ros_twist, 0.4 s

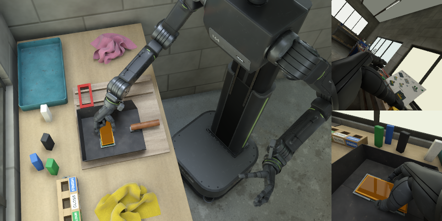R 550 -197 35, 17 48 -86, 88 -46 -8, 31, tips 12 9 104, 12 68 105, 5 37 54, -9 35 49, -18 34 44. L 354 363 242, 94 -35 1, -33 -91 -26, 81, tips 13 10 103, 18 -89 104, 3 -89 105, -11 -90 102, -24 -88 86. Base. Camera 811 451 1344, -34 -37 -86, -77 64 2

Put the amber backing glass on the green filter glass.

right_twist: {linear: {x: 0.002, y: 0.005, z: -0.010}, angular: {x: 0.00, y: 0.00, z: 0.00}}
right_gripper: {position: 0.016}
right_thumb: {thumb_x: 0.000, thumb_y: 0.000, thumb_z: 0.000}
right_index: {index_x: 0.000, index_y: 0.000, index_z: 0.000}
right_middle: {middle_x: 0.000, middle_y: 0.000, middle_z: 0.000}
right_ring: {ring_x: 0.000, ring_y: 0.000, ring_z: 0.000}
right_little: {little_x: 0.000, little_y: 0.000, little_z: 0.000}
left_twist: {linear: {x: 0.000, y: 0.000, z: 0.000}, angular: {x: 0.00, y: 0.00, z: 0.00}}
left_gripper: {position: 0.081}
left_thumb: {thumb_x: 0.000, thumb_y: 0.000, thumb_z: 0.000}
left_index: {index_x: 0.000, index_y: 0.000, index_z: 0.000}
left_middle: {middle_x: 0.000, middle_y: 0.000, middle_z: 0.000}
left_ring: {ring_x: 0.000, ring_y: 0.000, ring_z: 0.000}
left_little: {little_x: 0.000, little_y: 0.000, little_z: 0.000}
cmd_vel: {linear: {x: 0.000, y: 0.000}, angular: {z: 0.000}}
